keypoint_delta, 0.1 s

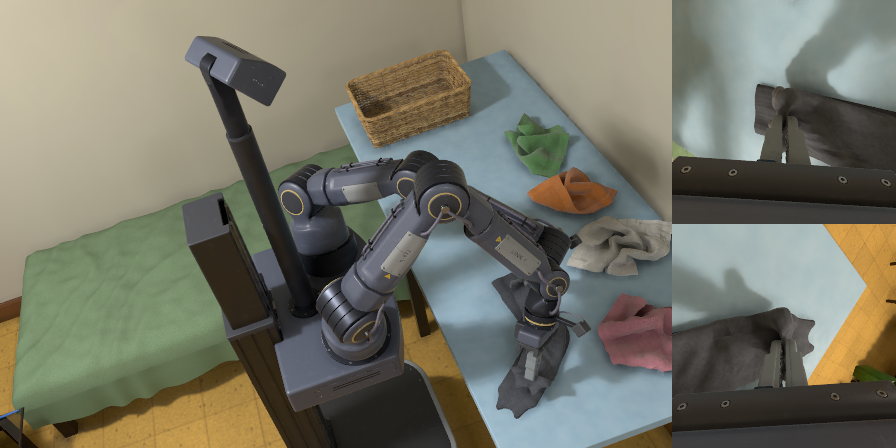R 124 1341 859, -24 90 -37, -50 -44 -74, 3. L 164 1342 1115, -16 90 42, 31 45 -84, 4. Base. Camera 2201, -15 68 71, 98 22 0

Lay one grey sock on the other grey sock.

R486513499505505509500502502 L487514505499500499502504492 B500500500
